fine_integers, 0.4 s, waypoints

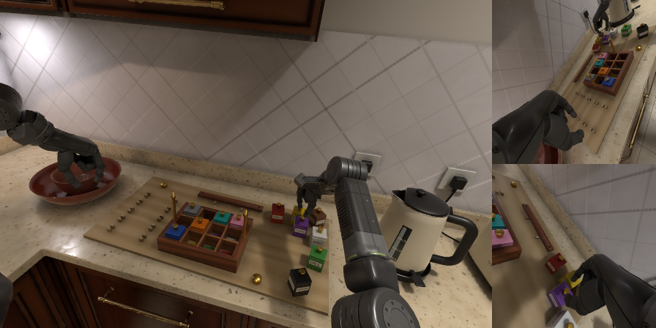R 680 -264 112, 1 2 -100, 87 49 2, 14, tips 15 26 124, 15 67 125, 6 43 74, -10 40 66, -22 40 59. L 443 260 224, 0 0 -100, -87 50 0, 14, tips 15 -26 124, 15 -68 125, 7 -43 74, -10 -40 66, -22 -39 59. Base. Camera 46 -227 588, 85 20 -49, 28 -96 8
67985,-26434,11207,-15798,-27131,-377,1405,1493,2628,12405,1505,6747,12530,649,4320,7441,-965,4046,6621,-2179,3954,5921,44267,26046,22353,15743,-27119,18,1423,1505,-2624,12431,1498,-6756,12547,667,-4337,7383,-975,-3993,6601,-2171,-3871,5912,0,0,0

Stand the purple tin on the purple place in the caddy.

68196,-27191,9502,-15683,-27243,-255,1380,1532,2579,12404,1488,6708,12526,643,4329,7414,-971,4043,6556,-2166,3954,5925,44267,26054,22366,15738,-27116,33,1472,1505,-2588,12449,1490,-6727,12541,659,-4350,7319,-979,-3991,6587,-2125,-3875,5900,5,-2,-1
